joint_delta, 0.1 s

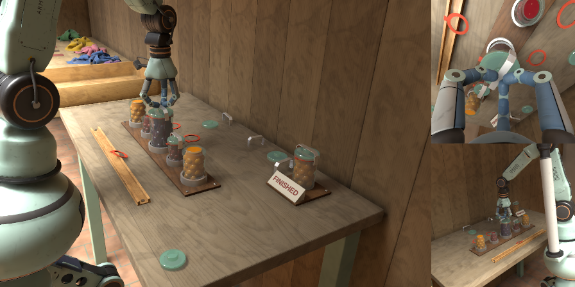R joints -20 3 123 -5 44 23, 330 123 144, 0 0 -100, 100 1 0, 6, tips 0 -18 133, 7 5 132, -6 5 133. Torso joints 216. Base. Camera -39 -840 491, 45 79 -42, 87 -49 2

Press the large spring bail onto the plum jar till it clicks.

R501507504499488500494t500505498i496497497m504496496
